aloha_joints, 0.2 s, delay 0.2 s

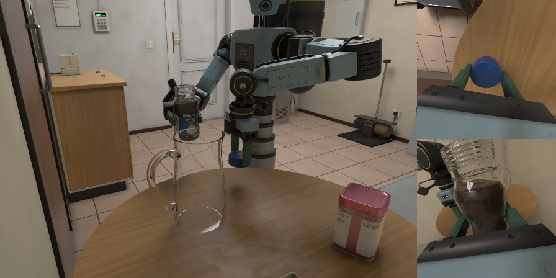R joints 40 -8 -47 74 -102 37 -51, 479 246 156, 19 97 -11, 98 -20 0, 73. L joints 89 76 -101 109 86 -79 25, 386 408 76, 0 -1 -100, 15 99 -1, 64. Torso joints 200. Camera 810 1028 402, -43 -83 -34, -89 46 -1
[1.556, 1.326, -1.754, 1.900, 1.509, -1.383, 0.430, 0.58, 0.706, -0.137, -0.822, 1.284, -1.774, 0.637, -0.882, 0.67, 0.200]

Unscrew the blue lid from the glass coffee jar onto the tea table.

[1.464, 1.302, -1.826, 1.852, 1.436, -1.234, 0.305, 0.48, 0.698, -0.138, -0.820, 1.277, -1.762, 0.634, -0.903, 0.57, 0.205]
